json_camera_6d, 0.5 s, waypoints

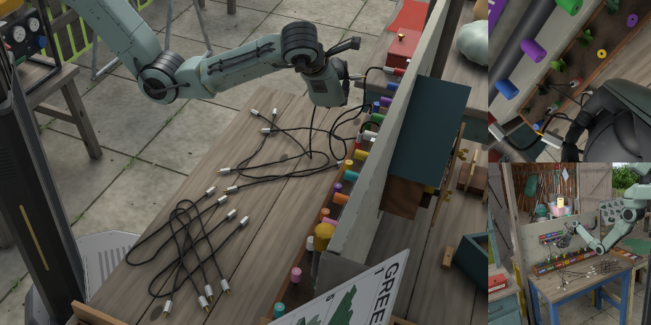R 243 -203 1259, 45 -36 82, 10 93 35, 0, tips 22 46 130, 25 65 132, 8 53 76, -13 51 68. Base. Camera 980, 0 -74 -68
{"arm": {"position": [0.243, -0.203, 1.259], "rotation": [0.888, 0.080, -0.453, 0.096, 0.930, 0.353], "gripper": 0.000, "thumb": [0.022, 0.046, 0.130], "index": [0.025, 0.065, 0.132], "middle": [0.008, 0.053, 0.076], "ring": [-0.013, 0.051, 0.068]}, "base": [0.000, 0.000, 0.000]}

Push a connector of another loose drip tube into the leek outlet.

{"arm": {"position": [0.267, -0.201, 1.245], "rotation": [0.802, 0.363, -0.474, -0.115, 0.873, 0.474], "gripper": 0.000, "thumb": [0.027, 0.074, 0.109], "index": [0.032, 0.037, 0.109], "middle": [0.008, 0.053, 0.076], "ring": [-0.013, 0.050, 0.068]}, "base": [0.000, 0.000, 0.000]}
